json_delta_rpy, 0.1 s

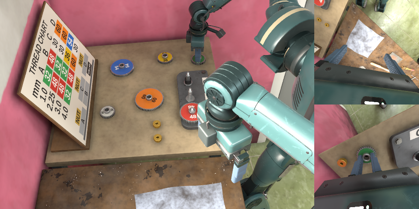R 114 -563 23, 0 0 -100, 59 81 0, 23. L 416 12 349, 0 0 -100, 0 100 0, 110. Base. Camera 665 317 979, -24 -59 -77, -89 45 -7

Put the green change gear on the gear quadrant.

{"right": {"position": {"x": 0.7, "y": 0.7, "z": 6.5}, "rotation": {"roll": 0.0, "pitch": 0.0, "yaw": 0.3}, "grip": 0.13}}
